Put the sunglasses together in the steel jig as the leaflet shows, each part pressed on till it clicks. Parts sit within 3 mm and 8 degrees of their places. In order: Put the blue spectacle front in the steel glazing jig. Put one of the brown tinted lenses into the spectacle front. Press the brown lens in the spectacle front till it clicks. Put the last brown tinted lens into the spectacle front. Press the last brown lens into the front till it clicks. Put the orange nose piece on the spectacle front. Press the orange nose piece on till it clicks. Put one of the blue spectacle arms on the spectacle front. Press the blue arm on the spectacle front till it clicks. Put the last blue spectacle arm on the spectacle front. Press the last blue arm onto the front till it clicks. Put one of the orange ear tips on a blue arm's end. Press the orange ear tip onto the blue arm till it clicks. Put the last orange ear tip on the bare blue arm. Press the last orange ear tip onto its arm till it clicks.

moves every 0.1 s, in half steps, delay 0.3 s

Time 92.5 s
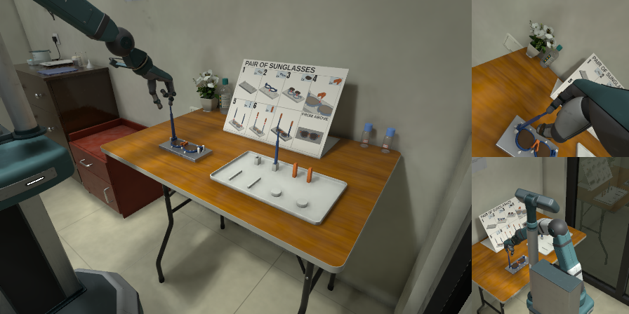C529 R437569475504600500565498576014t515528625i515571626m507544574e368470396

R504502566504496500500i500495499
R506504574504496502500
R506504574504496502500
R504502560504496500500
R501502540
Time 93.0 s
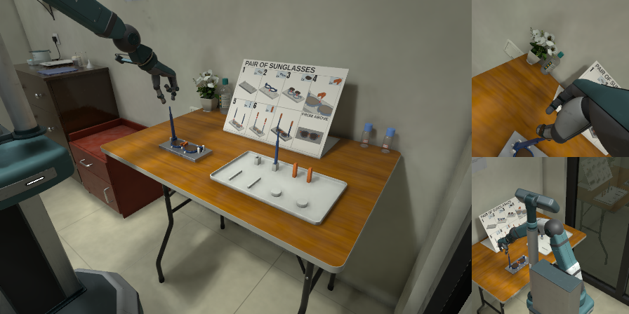C529 R438569488503600501563497578013t515527625i515567626m507544574e373473404

R499500520
hold
hold
R498500500
hold
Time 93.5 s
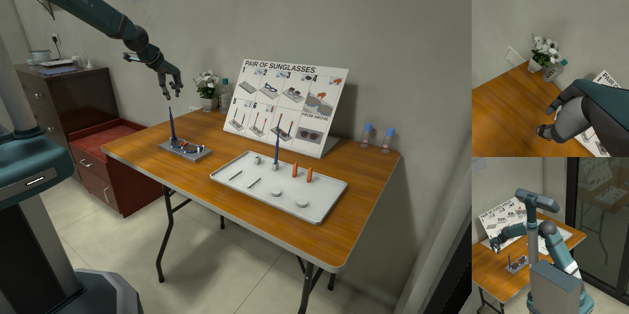C529 R439569498502600503561496579013t515527625i515566626m507544574e375477409

hold
B502500500
B508500500
B517500500
B527500500
B535500500
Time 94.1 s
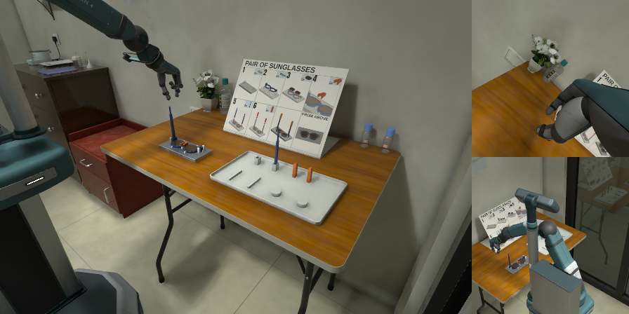C529 R439569498503600503561496579013t515527625i515566626m507544574e376477409

B543500499
B550500499
B556500499
B561500500
B565500500
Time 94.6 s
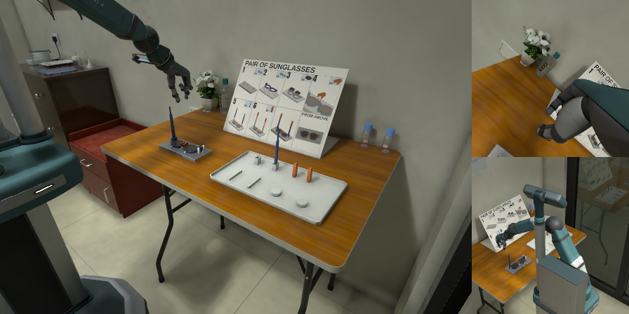C529 R451569488503600503561496579013t515527625i515566626m507544574e388477400

B568500499
B569500499
B569500499
B568500500
B566500500
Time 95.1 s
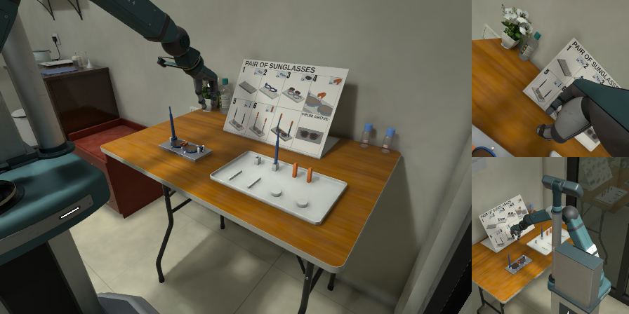C529 R478569467503600503561496579013t515527625i515566626m507544574e414477379

B563500499
B558500499
B552500500
B545500500
B537500500
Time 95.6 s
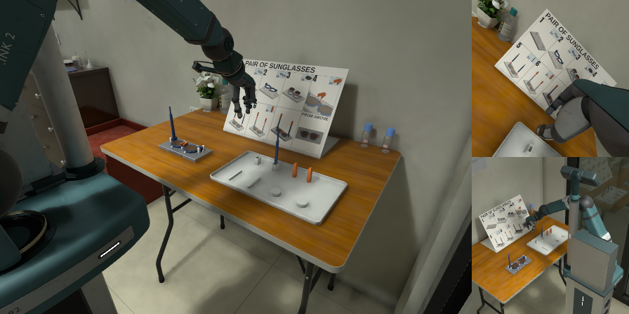C529 R507569444502600503562496579013t515527625i515566626m507544574e443477356

B529500499
B521500500
B512500500
hold
hold
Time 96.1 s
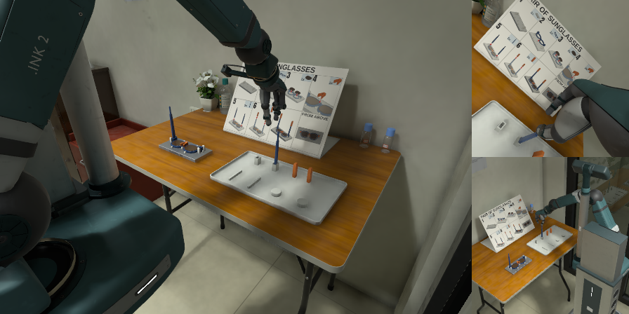C529 R525569429502600503562496579013t515527625i515566626m507544574e461477341

hold
hold
hold
hold
R502516498
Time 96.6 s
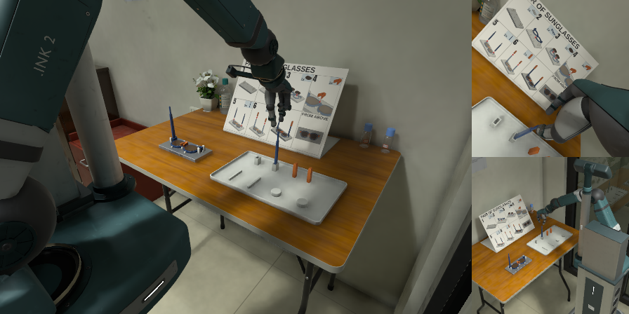C529 R527569428503600503562496579013t515527625i515566626m507544574e463477339

R504534498
R504546498
R502548500
R500548500
R500544500
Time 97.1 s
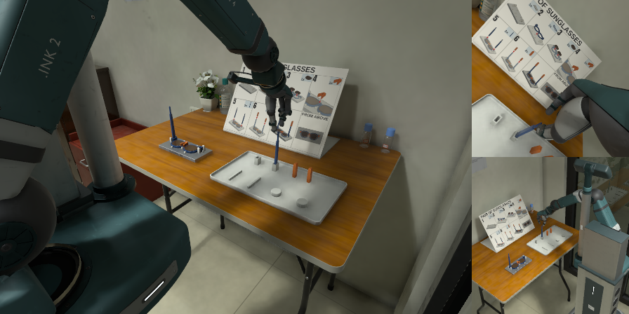C529 R528574427503600503562496578013t515527625i515566626m507544574e464478341

R500534498
R500524498
hold
R500504500
hold
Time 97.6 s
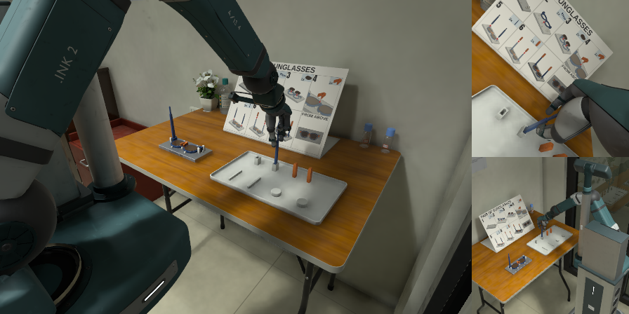C529 R528585427503600503562496578013t515527625i515566626m507544574e467482345

Rt500505500i501494500
hold
Rt500505500i501494500
Rt500505500i500494500
Rt500505500i500494500
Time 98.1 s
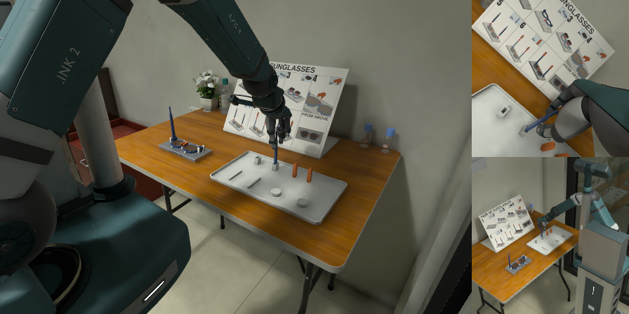C529 R528586427503600503562496578010t515529625i515564626m507544574e468482345

Rt500505500i501494500
Rt500506500i501493500
Rt500504498i501495498
Rt500507497i501492496m500500498
Rt501509496i501492496m500500497
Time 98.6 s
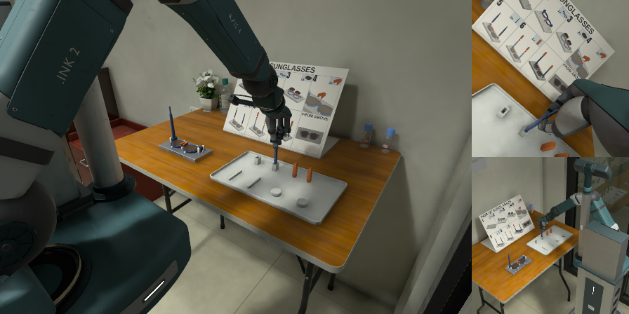C529 R528586427503600503562496578000t515535625i516556626m506544574e468482345

Rt501512497i501492497m500500497
Rt501512497i501490497m500500497
Rt501509498i502491498m500500497
Rt500506499i501492498m500500497
Ri501493498m500500497
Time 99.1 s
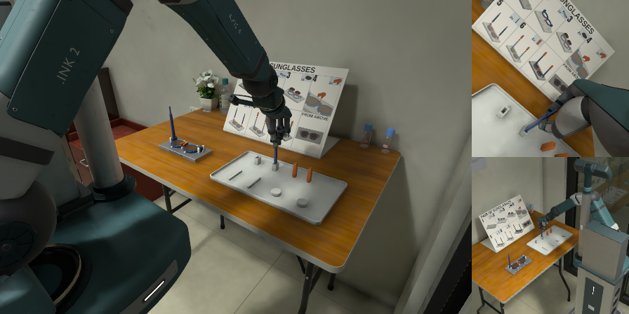C529 R528586427503600503562496578000t515537624i516556626m507544571e468482345

R500492500
R500478500t501507498
R498464498
R496458492
R489462474m500500501
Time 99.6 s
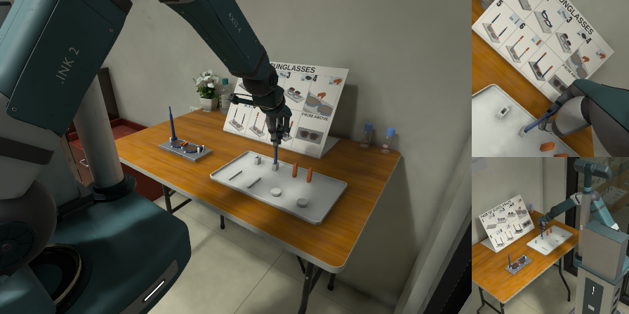C529 R528585427503600503562496578000t515536625i516555626m507544567e468482345

R478474445498500500500
R474484435496500498500
R476490441
R485494462
R495496482498500500500
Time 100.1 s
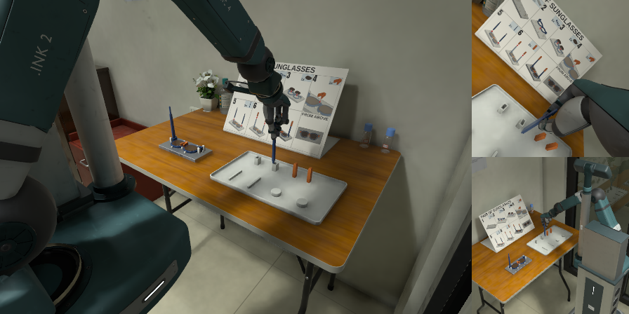C529 R525576419504600502562496578000t515536625i516555626m507544567e463476338

hold
R500500500
hold
B497500500
B489500500
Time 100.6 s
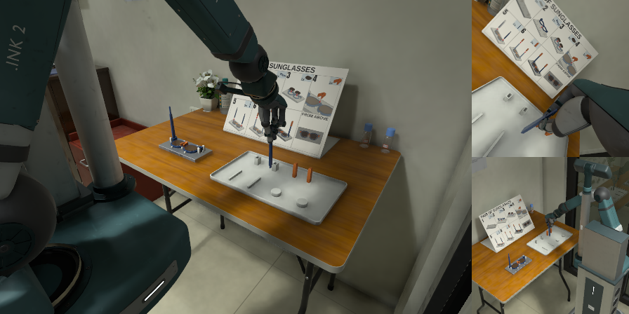C529 R522575412504600501562497578000t515536625i516555626m507544568e459472332

B477500500
B466500500
B456500501
B447500501
B440500501
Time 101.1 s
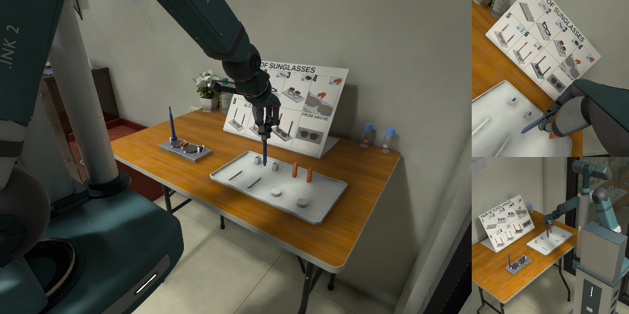C529 R515575418504600501562497578000t515536625i516555626m507544568e452472338

B437500501
B436500501
B437500500
B439500500
B445500501
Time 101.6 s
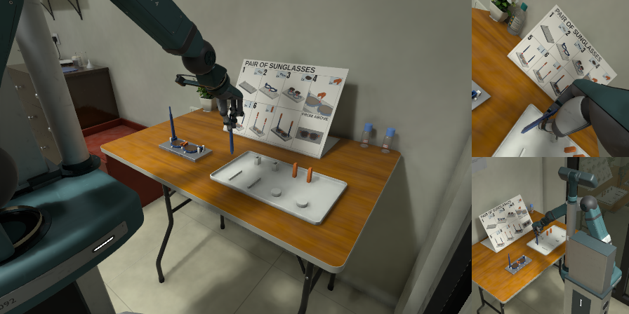C529 R492575436504600501562497579000t515536625i516555626m507544568e432472353

B453500501
B463500500
B474500500
B487500500
hold
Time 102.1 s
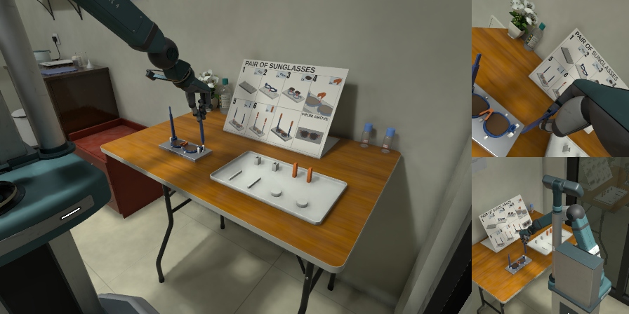C529 R468575456504600501562497579000t515536625i516555626m507544568e405472375

hold
hold
hold
hold
hold
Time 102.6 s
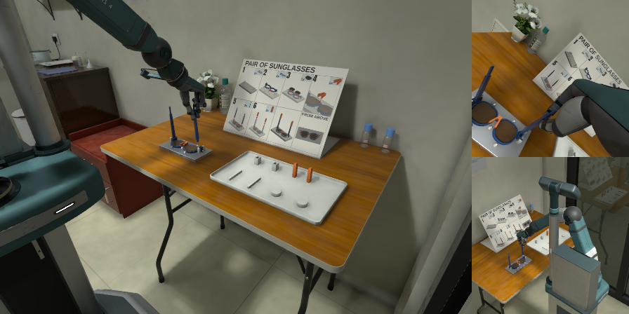C529 R465575458504600501562497579000t515536625i516555626m507544568e402472377

R502504494504502498500
R504508488508504496500
R504508486508504494500
R504508488508504494500
R502514492
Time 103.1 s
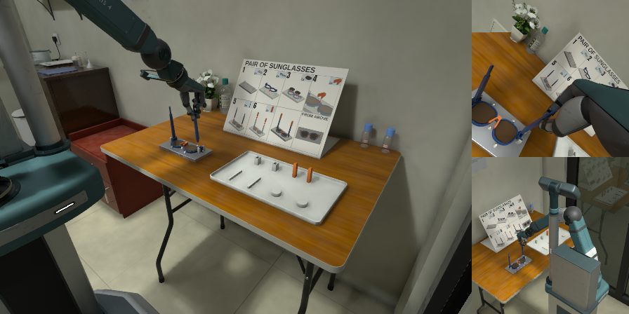C529 R466576457506600504563494578000t515536625i516555626m507544568e402472377

R502516496
hold
R500504500t502506498
hold
hold
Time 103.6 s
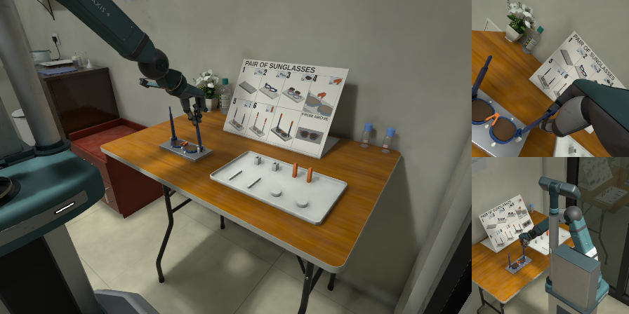C529 R467579455508599507564489576000t515536625i516555626m507544568e403472377

R500500500
R500502500
R500510500
R500516500t498503499
R500512500t499504499i501496499
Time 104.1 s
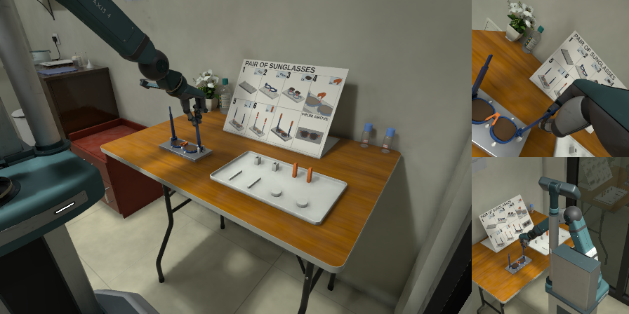C529 R467579455508599507564489576000t517538624i516553626m507544568e403472377

Rt499505499i501495498
Rm500500499
Rt500506498i501494497m500500498
Ri501494498
Rt499502499i500498499m500500501
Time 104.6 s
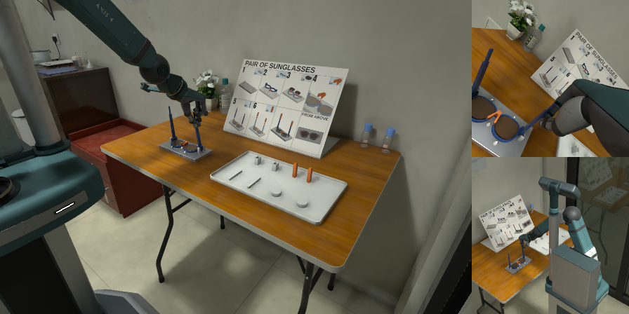C529 R467582455508599507564489576000t516540624i517551625m507544568e404473378

Rt499494500i499507500m500500505
Rt499488500i499514500m500500506
Rt499489501m500500503
Ri499509501m500500502
Rm500500502
hold
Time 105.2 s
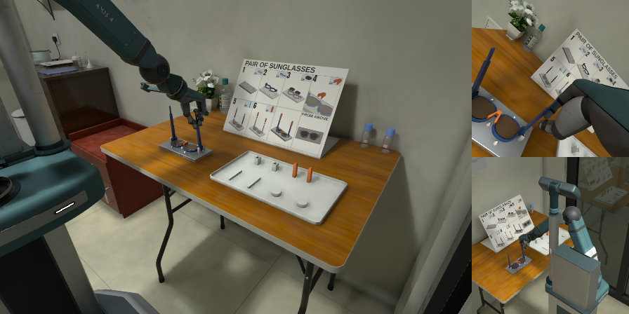C529 R467582455508599507564489576004t515533624i516560625m507544571e404473378

R500496500m500500502
R500474500
R500448500
R498438498
R498444498
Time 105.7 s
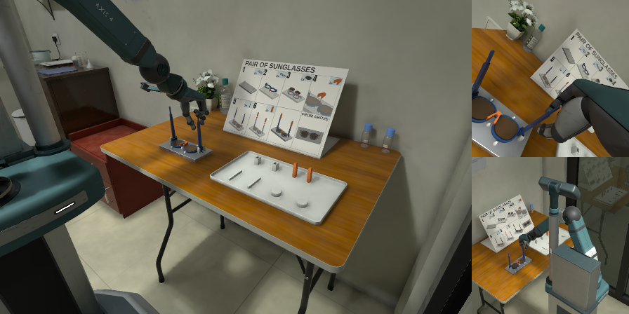C529 R467581455508599507564489576012t515528625i515566626m507544573e404473378

R494466496496500504500
R490486494492500508500
R488498492490500510500
R488500492490500510500
R492498496494500506500
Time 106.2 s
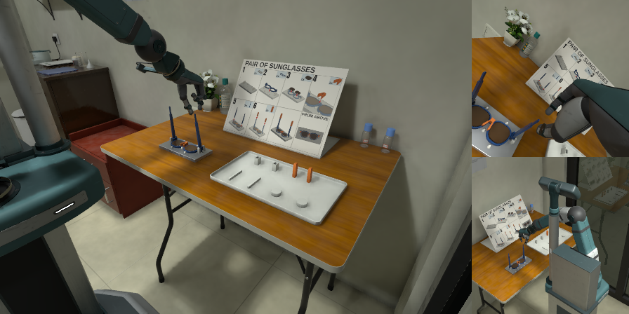C529 R466568455506600505564492576012t515528625i515566626m507544574e399469372

hold
hold
R494506498
R490510498500500502500
R496510500
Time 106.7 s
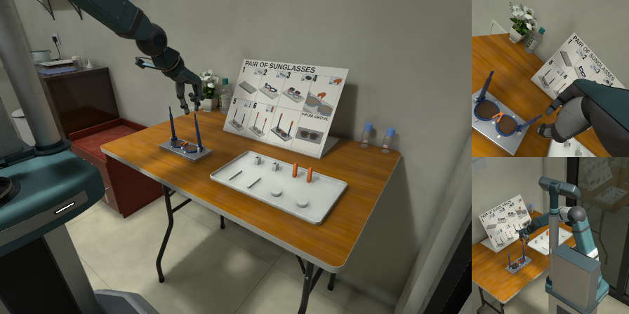C529 R464568453501600500564500577012t515528625i515566626m507544574e398469372

R506510502
R508512502
R504514500500500500500
R502516498
R502514498
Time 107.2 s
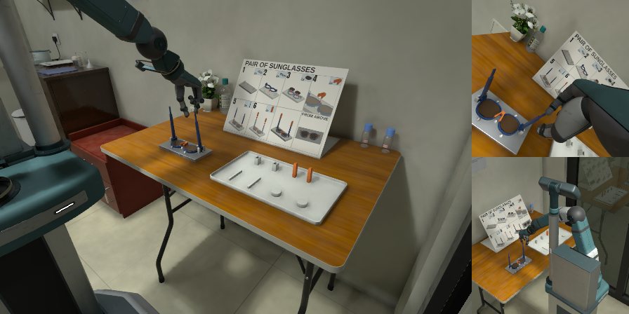C529 R463570453501600500564500576011t515528625i515565626m507544574e399470373

R500508500
R500504500
hold
hold
R500488500
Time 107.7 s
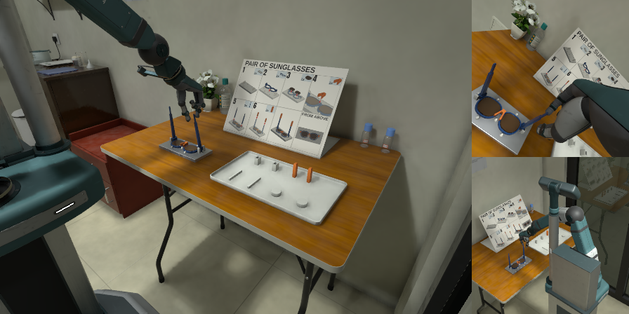C529 R464574453501600499565500576012t515528625i515565626m507544574e400471374

R500476500
R500472500
R500476500
R492488498
R486496496500498500500
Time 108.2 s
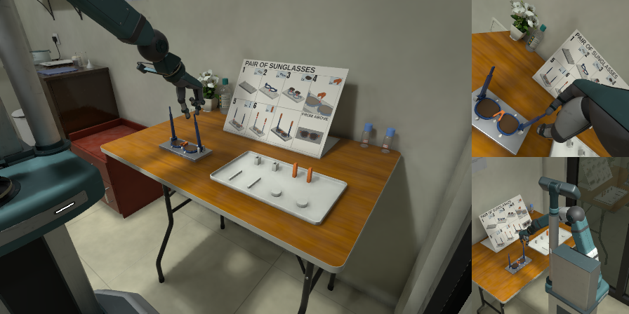C529 R464570453501600500565500576012t515528625i515565626m507544574e399470373

R488498496
hold
hold
hold
R500506500
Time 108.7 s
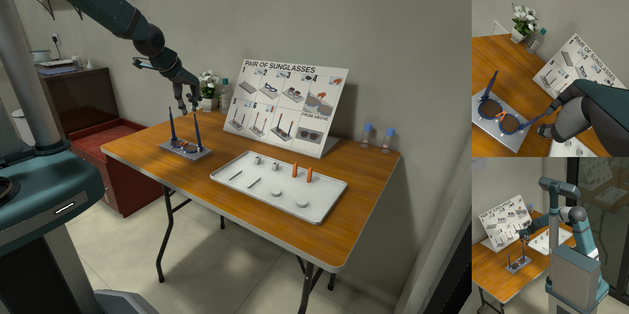C529 R462568452501600500564500577012t515528625i515565626m507544574e398469371

R500510500
R500510500
R500510500
R502506500
R504506500
R508506500
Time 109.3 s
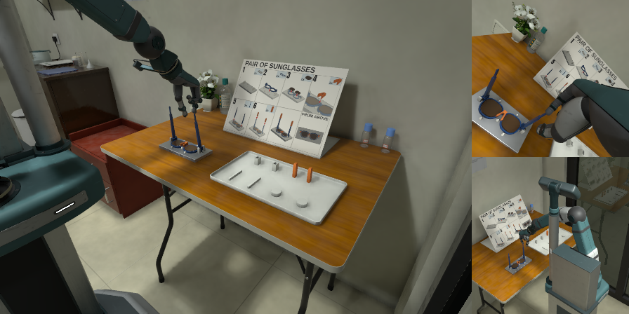C529 R462570453501600499564500577012t515528625i515565626m507544574e398469372

R508506500
R506512500
R502516500i499502500
R500520498i499503500
R500524498498500502500i499505501
